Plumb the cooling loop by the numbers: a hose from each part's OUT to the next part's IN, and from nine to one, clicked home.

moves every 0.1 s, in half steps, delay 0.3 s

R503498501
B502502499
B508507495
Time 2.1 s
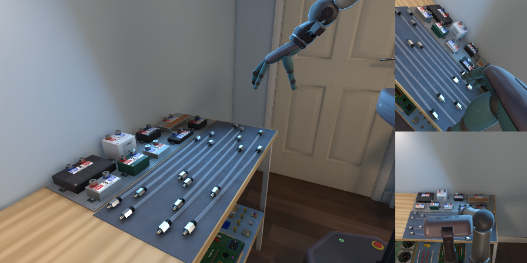C524 R562547439500600500402500522096t515488623i521606624m504606625r487607622l472604602e656438423

R500500500 B517515489
B526523483
B534530478
B540535474
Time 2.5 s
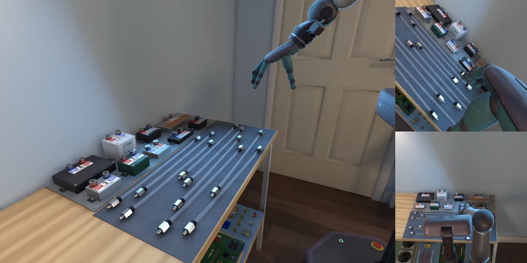C524 R561546439500600500403500523096t515488623i521606624m504606625r487607622l472604602e655438422

B545539471
B549542469
B552545467
B553546466
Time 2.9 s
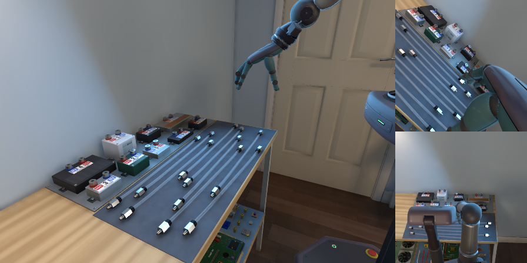C524 R545547437500600500404500529096t515488623i521606624m504606625r487607622l472604602e640438415

B553545466
B551543468
B547540470
B541536473
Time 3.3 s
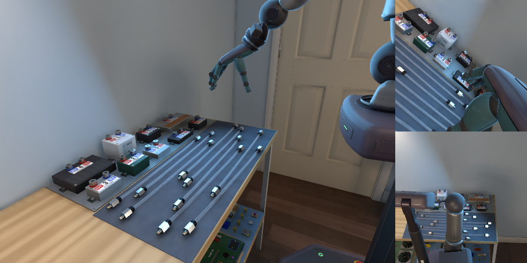C524 R523547437500600500408500538096t515488623i521606624m504606625r487607622l472604602e616438406

B535531477
B528525482
B520518487
B512511492
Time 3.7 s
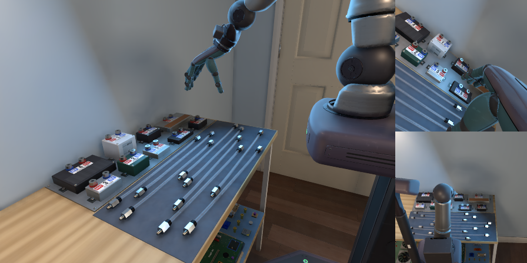C524 R503547439500600500411500546096t515488623i521606624m504606625r487607622l472604602e592438400

hold
hold
hold
hold
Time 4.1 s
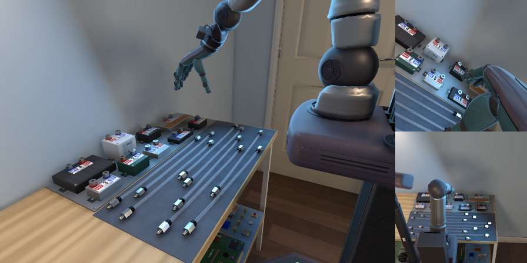C524 R495547440500600500413500549096t515488623i521606624m504606625r487607622l472604602e581438397

hold
hold
hold
hold
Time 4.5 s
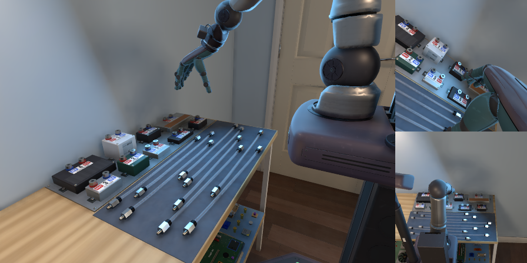C524 R496547440500600500413500549096t515488623i521606624m504606625r487607622l472604602e581438397

R503492500e500492500
R503476500e500478500
R503460500e500462500
R503454500e498454501
R503460500e498460501
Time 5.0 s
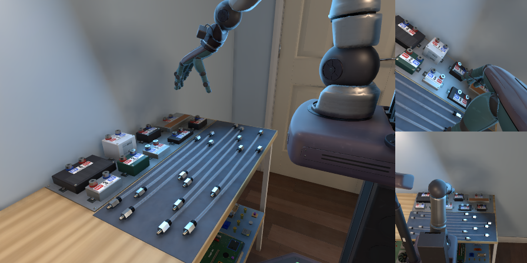C524 R496546440500600500413500549096t515488623i521606624m504606625r487607622l472604602e581438397

hold
hold
hold
hold
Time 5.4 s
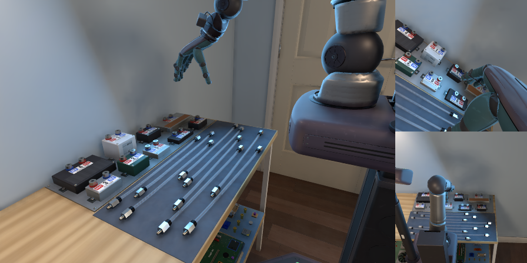C524 R496539440500600500413500549096t515488623i521606624m504606625r487607622l472604602e581431397

E498509
E492528
E487546
E487548
hold
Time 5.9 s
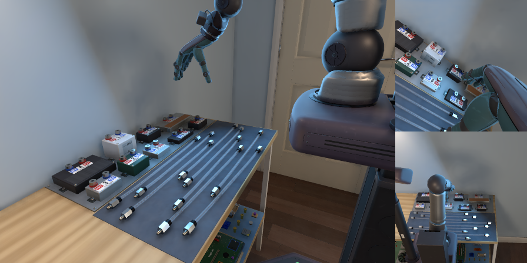C524 R496539440500600500413500549096t515488623i521606624m504606625r487607622l472604602e581430397

hold
hold
hold
hold
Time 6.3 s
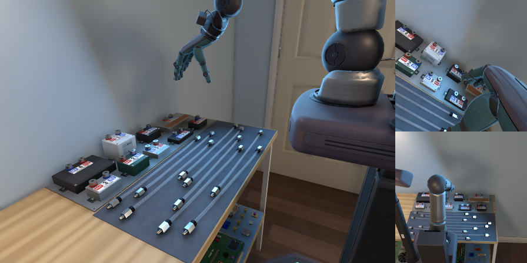C524 R496539440500600500413500549096t515488623i521606624m504606625r487607622l472604602e581430397

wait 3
Ri498500500m500487500r500495501
Ri496500500m500461491r500472499l501485506
Ri495500500m501444468r501440477l505454502
Rm502454454r502442452l507437477
Ri498500500m502477460r505466447l506453454
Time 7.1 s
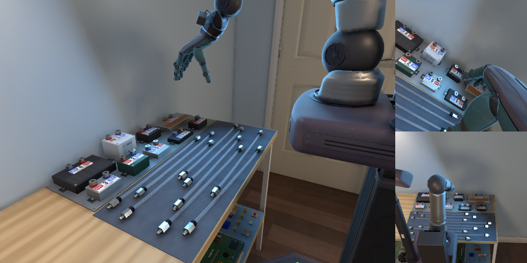C524 R496539440500600500413500549096t515488623i521606624m504603625r487606622l472604602e581430397

Rm501494479r503492468l504481457
Rr500500488l500499479
Rl501500496
R501502507499506501500t500509501i500491501m500500499l501501498
